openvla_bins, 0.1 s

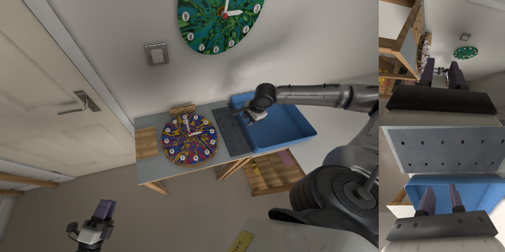R 290 -30 681, 0 51 86, -40 -79 46, 32. L -296 285 499, 21 -85 48, 0 -49 -87, 32. Base. Head -43 59. Camera 692, 0 -51 -86

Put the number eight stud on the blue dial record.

done
